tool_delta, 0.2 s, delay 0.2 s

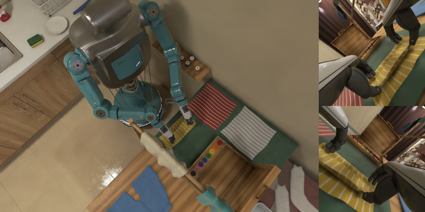R -12 1391 307, 13 98 -16, 63 -21 -75, 34, tips 15 23 125, 21 71 125, 4 72 125. L 99 1392 419, 11 98 -17, -49 20 85, 33, tips 15 -23 124, 21 -71 125, 4 -71 125. Base. Camera 2226, -5 94 35, 100 6 0

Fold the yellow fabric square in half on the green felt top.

R499499500513500500501t500499500i500500500m500500500 L499501499488500500502t500501500i500500500m500500500
